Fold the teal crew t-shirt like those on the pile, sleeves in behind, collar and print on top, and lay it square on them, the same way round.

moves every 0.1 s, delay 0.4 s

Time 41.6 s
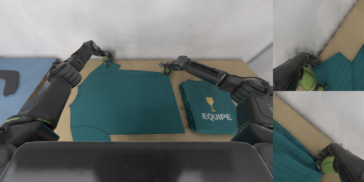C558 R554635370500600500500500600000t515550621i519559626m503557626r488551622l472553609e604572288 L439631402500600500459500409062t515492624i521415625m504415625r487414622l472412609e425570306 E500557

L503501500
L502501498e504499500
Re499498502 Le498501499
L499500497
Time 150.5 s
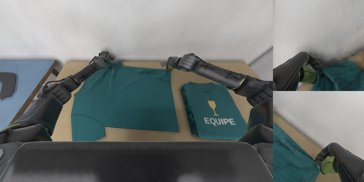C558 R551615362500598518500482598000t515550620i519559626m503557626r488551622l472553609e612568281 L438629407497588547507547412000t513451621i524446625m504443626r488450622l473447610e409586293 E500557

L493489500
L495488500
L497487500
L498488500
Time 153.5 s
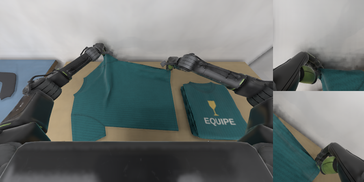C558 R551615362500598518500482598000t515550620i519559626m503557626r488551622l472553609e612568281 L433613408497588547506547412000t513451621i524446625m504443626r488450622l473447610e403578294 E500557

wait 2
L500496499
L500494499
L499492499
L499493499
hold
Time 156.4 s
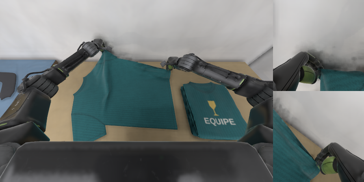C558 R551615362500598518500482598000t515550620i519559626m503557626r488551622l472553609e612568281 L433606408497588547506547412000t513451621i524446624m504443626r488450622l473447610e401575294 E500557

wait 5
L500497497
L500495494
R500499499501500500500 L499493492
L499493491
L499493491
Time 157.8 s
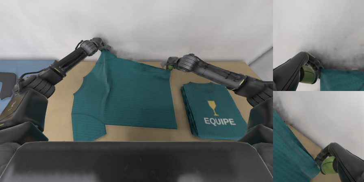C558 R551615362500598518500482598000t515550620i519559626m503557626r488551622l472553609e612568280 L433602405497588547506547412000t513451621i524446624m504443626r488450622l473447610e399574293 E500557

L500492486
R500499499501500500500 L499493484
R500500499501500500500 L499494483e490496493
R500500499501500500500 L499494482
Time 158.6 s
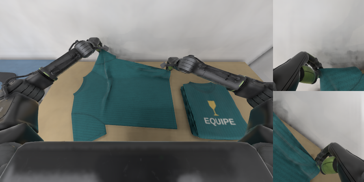C558 R551616362500598521500479598000t515550620i519559626m503557626r488551622l472553609e612569280 L432597395496588547506547412000t513451621i524446624m504443626r488450622l473447610e391573287 E500557

R500499498501500500500 L500494474
R500500497 L499495474
R500500497501500500500 L499497474
R500500497502500500500 L499499473500500500500e488494486
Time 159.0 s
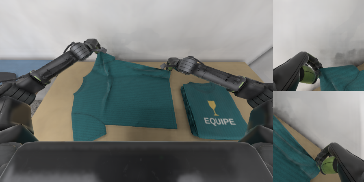C558 R551616362500597522500478597000t515550620i519559626m503557626r488551622l472553609e613569279 L432595386496588547506547412000t513451621i524446624m504443626r488450622l473447610e386572282 E500557

R500501496502499500500 L499500473
R500501495502499500500 L500502474
R500502494502500500500 L500505473500499500500
R500502494503500500500 L500506473
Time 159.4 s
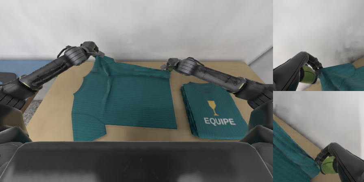C558 R551616361500597524500476597000t515550620i519559626m503557626r488551622l472553609e613570279 L432593375496588547506547412000t513451621i524446625m504443626r488450622l473447610e380571276 E500557

R500503493 L499507474
R500503493502499500500 L499509475
R499503493503499500500 L500510476
R499504493 L500510477499499500500
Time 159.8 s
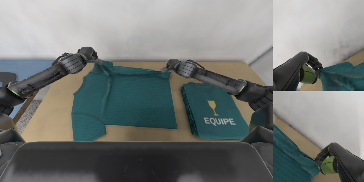C558 R551617360499596527499473596000t515550620i519559626m503557626r488551622l472553609e614571277 L432595363496588547507547412000t513451621i524446625m504443626r488450622l473447610e375570269 E500557

R500504493502499500500 L500511478
R500504493503499500500 L500514478
R500505493503499500500 L500516479500499500500
R500505493503499500500 L499517481
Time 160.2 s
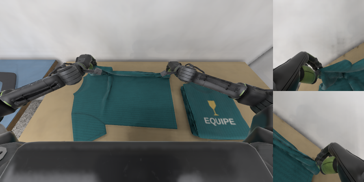C558 R551618357499595531498469595000t515550620i519559626m503557626r488551622l472553609e615572275 L431599352496588547507548412000t513451621i524446625m504443626r488450622l473447610e372570262 E500557

R500505493 L499518482
R500505494502500500500 L500518484
R500505494503500500500 L500517487
R500505495502499500500 L500515489
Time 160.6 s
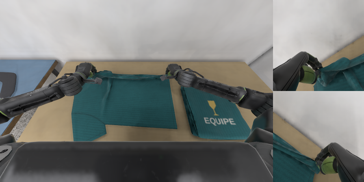C558 R551621355499594534497466594000t515550620i519559626m503557626r488551622l472553609e616573273 L431605343495588547509547412000t513451621i524446625m504443626r488450622l473447610e370570257 E500557

R500504496501499500500 L500513490
R500504496501499500500 L500513491e500501498
R500504496502499500500 L500512492
R500504496 L499510494
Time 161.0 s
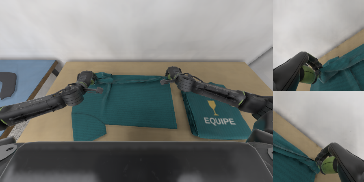C558 R551623352499593537497463593000t515551620i519559626m503557626r488551622l472553609e617575271 L431613337495588547509547412000t513451621i524446625m504443626r488450622l473447610e369572253 E500557

R500504496501500500500 L500510494
R500503497501500500500 L500510495
R500502498501499500500 L500508496
R500501498 L500505497
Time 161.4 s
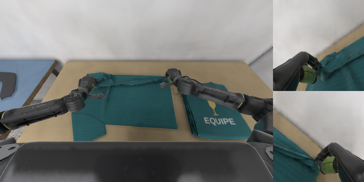C558 R550626351498592539495461592000t515551620i519559626m503557626r488551622l472553609e617576269 L431619333495588547509547412000t513451620i524446625m504443626r488450622l473447610e369573252 E500557

L501501498
R500499499
hold
hold
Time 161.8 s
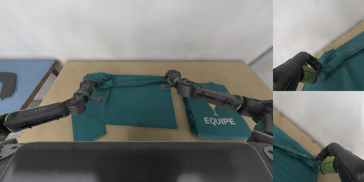C558 R550627350498591540495460591000t515551620i519559626m503557626r488551622l472553609e617577268 L430624332495588547509547412000t513451620i524446625m504443626r488450622l473447610e370574251 E500557

hold
hold
L500498500
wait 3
R500498500 L499495500
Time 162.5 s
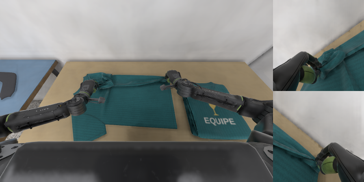C558 R550628350498591540495460591000t515551620i519559626m503557626r488551622l472553609e617577268 L431624331495588547509547412000t513451620i524446625m504443626r488450622l473447610e370574251 E500557

R500497500 L497491502
R500496501 L496488503
R501495501 L496487504
R501495501 L495486505
R500495501 L495485506
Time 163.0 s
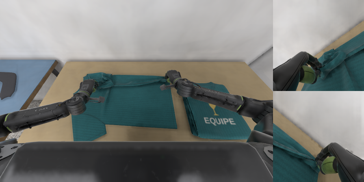C558 R550627350498591540494460591000t515551620i519559626m503557626r488551622l472553609e617577268 L430623332495588547509547412000t513451620i524446625m504443626r488450622l473447610e369574251 E500557

R500495502 L495485506
R500495502e500496503 L494484507
R501495502e500495503 L494484509
R501495502 L494484510
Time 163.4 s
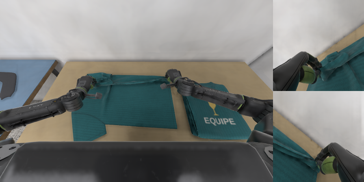C558 R550626351498591540495460591000t515551620i519559626m503557626r488551622l472553609e618577268 L428618334495588547509547412000t513451620i524446625m504443626r488450622l473447610e368571250 E500557

R501496503 L494484510
R500496503 L494485511
R500496503 L494485512
R501496504 L494486512501499500500
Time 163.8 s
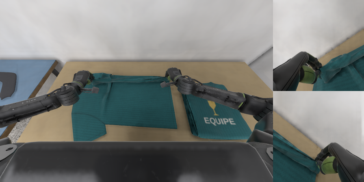C558 R551624352498591540494459591000t515551620i519559626m503557626r488551622l472553609e618576269 L426611338495588547509547412000t513451620i524446625m504443626r488450622l473447610e368568250 E500557

R501496504 L495487513
R501496503 L495488514501500500500
R501496504 L495487515
R501496504 L495488516501500500500
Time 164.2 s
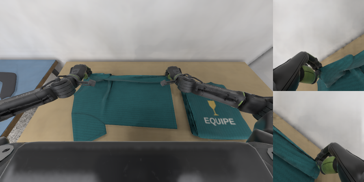C558 R550623354498591540494460591000t515551620i519559626m503557626r488551622l472553609e617575270 L423605344495588547509547412000t513451620i524446625m504443626r488450622l473447610e367565251 E500557

R501496504 L496489516
R501497504 L495490516501500500500
R501497504 L496491516
R500497504i500476489 L497492516e503499510
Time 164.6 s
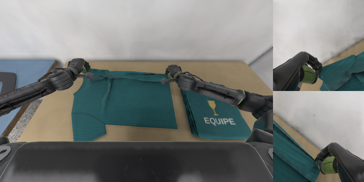C558 R551622356498591540494459591000t515551620i519559626m503557626r488551622l472553609e617575271 L421600350495588548509548413000t513451620i525446625m504443626r488450622l473447610e368565253 E500557

R501498504 L497492515501499500500
R501498503l500499500 L497493515
R501498503t503522486 L497495514501500501500
R501498503i496478490 L497495512
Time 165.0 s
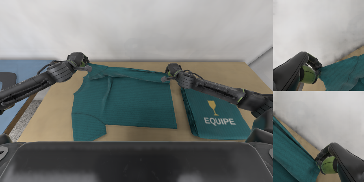C558 R551621358498591540494460591000t515551620i519559626m503557626r488551622l472553609e616574272 L419597358495587548509549413000t513451621i525446625m504443626r488450622l473447610e369566257 E500557

R501499502 L497495511501500500500
R501499502 L498496509
Ri497477489r500499500 L499497505
Rm502488494
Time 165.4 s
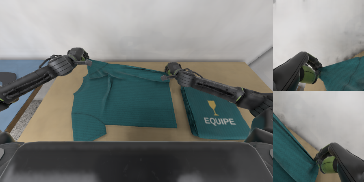C558 R551620360498591540494459591000t517555618i524557626m503556626r488551622l472552609e616574273 L418594365494587549509549414000t513451621i525446625m504443626r488450622l473447610e371566261 E500557

hold
hold
hold
hold
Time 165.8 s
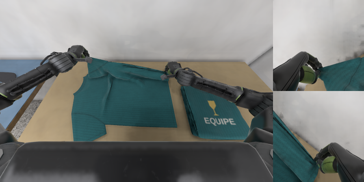C558 R551620361498591540494459591000t516555619i523558626m503556626r488550622l472552609e615574273 L417593368495587549509550414000t513451621i525446625m504443626r488450622l473447610e372567264 E500557

hold
hold
hold
R501499499
hold
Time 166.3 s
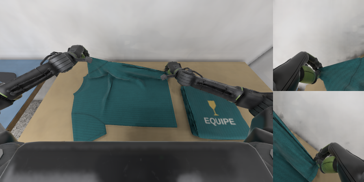C558 R551620361498591541494459591000t517555619i524557626m505556626r488550622l472552609e615574274 L417593368495587550509550414000t513451621i525446625m504443626r488450622l473447610e372567264 E500557

R501499500 L500499500
R501499503 L501499503
R501499505 L501499505
R501499506 L502499506
R502499506 L503499507
R502498506 L503500508
R502498507 L504500509
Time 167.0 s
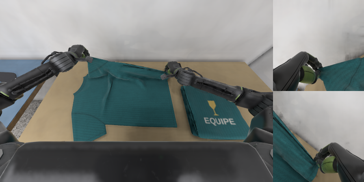C558 R551620362498591540495459591000t517555619i524557626m505556626r488550622l472552609e615574274 L418593369495587550509550414000t513451621i525446625m504443626r488450622l473447610e373567265 E500557

R503499507 L505500509
R503499508 L506500509
R503498508 L506500510
R504498507 L506500510
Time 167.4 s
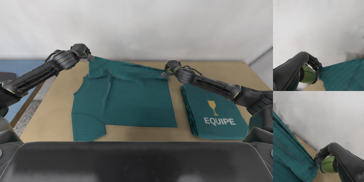C558 R551620365498591540494460591000t517555619i524557626m505556626r488550622l472552609e614574275 L419594373495587549509550414000t513451621i525446625m504443626r488450622l473447610e374569267 E500557

R504499507 L506500510
R504499507e498497504 L507501509
R504499506e499495504 L507501509
R505499506e499498502 L507501509
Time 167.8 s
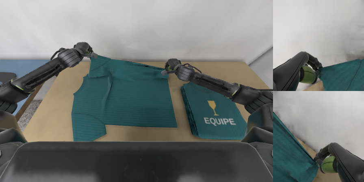C558 R553620369498591540494460591000t517555619i524557626m505556626r488550622l472552609e613574276 L422594378495587549509550414000t513451620i525446625m504443626r488450622l473447610e377570272 E500557

R506500506e499501501 L508501509
R507501505e499501501 L508501508
R507501504e499501501 L508502508
R507501504e500498501 L507501507
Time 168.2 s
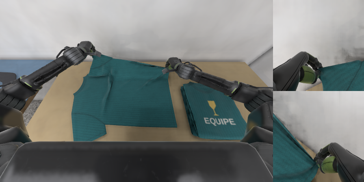C558 R554620372498591540494459591000t517555619i524557626m505556626r488550622l472552609e613573278 L425595382495587549509550414000t513451620i525446625m504443626r488450622l473447610e381572276 E500557

R507502503 L507502506
R507501503 L507502506
R507501502 L507501505
R505501501 L506500504e505499506
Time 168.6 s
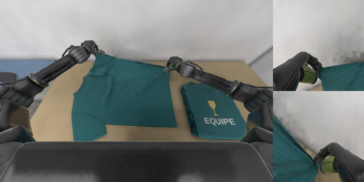C558 R557621375498591540494460591000t517555619i524557626m505556626r488550622l472552609e613573278 L428597387495587549509550414000t513451620i525446625m504443626r488450622l473447610e384573280 E500557

R505501501 L505501503
L503500502
R502499500
hold
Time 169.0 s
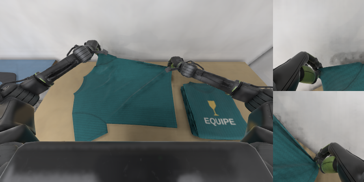C558 R560622376498591540494459591000t517555619i524557626m505556626r488550622l472552609e613573278 L431598389495587549509550414000t513451620i525446625m504443626r488450622l473447610e387575283 E500557

hold
hold
hold
hold
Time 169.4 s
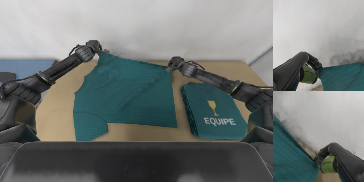C558 R561623377498591540494459591000t517555619i524557626m505556626r488550622l472552609e613573277 L432598390494587550509550414000t513451620i525446625m504443626r488450622l473447610e389574284 E500557

hold
R499498497 L499499496
R499498495 L499499493
R499497494 L499499492
R499497494 L499499491
R499497494 L500499490
R499498493500499500500 L499499490
R499498493 L499498490
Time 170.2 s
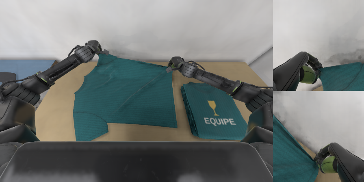C558 R561622376498591540494459591000t517555619i524557626m505556626r488550622l472552609e613573277 L432598389495587550509550414000t513451620i525446625m504443626r488450622l473447610e388574283 E500557

R499497493 L499498489
R498497493 L499499487
R498498492 L498499487
R498498492500499500500 L498499487
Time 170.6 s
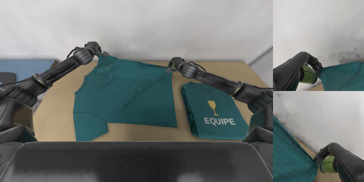C558 R560622374497591540494459591000t517555619i524557626m505556626r488550622l472552609e614572276 L432598385494587550509550414000t513451620i525446625m504443626r488450622l473447610e386574281 E500557

R498498492 L498499486
R499498492 L499499485
R499498492 L499500484
R498498491 L498501483499500500500e492495491
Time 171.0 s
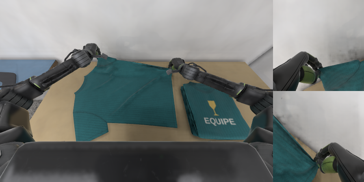C558 R560621371497591541494459591000t517555619i524557626m505556626r488550622l472552609e616572274 L431598381494587550509550414000t513451620i525446625m504443626r488450622l473447610e383574278 E500557

R498499491500499500500 L498500484
R498499492 L497500484
R498499492 L498501483
R498498492 L498501483499500500500
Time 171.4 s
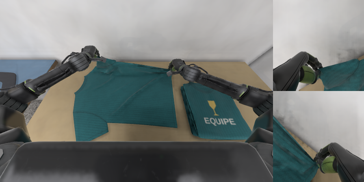C558 R559620368497591541493459591000t517555619i524557626m505556626r488550622l472552609e617572272 L431598374494587550509550414000t513451620i525446625m504443626r488450622l473447610e380574274 E500557

R498499491 L498502483
R498500491 L498504483
R498501491 L497506483
R498502491i496479490 L497507483499500499500
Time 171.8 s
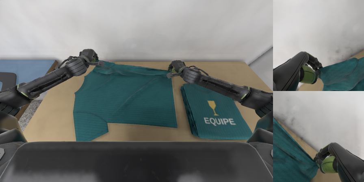C558 R558620365496591541492459591000t517555619i524557626m505556626r488550622l472552609e618572271 L430599368494587549509549414000t513451620i525446625m504443626r488450622l473447610e377573270 E500557

R498502491 L498508483
R498502492 L498509483
R499503492 L498511484
R498503492 L498511485
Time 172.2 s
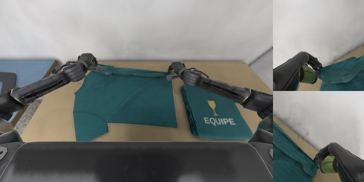C558 R557621361496591540492459591000t517555619i524556625m505556626r488550622l472552609e619572269 L429602360494587548510549413000t513451620i525446625m504443626r488450622l473447610e374572265 E500557

R498503493 L498511486499500500500
R499503494 L499510487
R499503494 L499510488
R499502494 L498510489
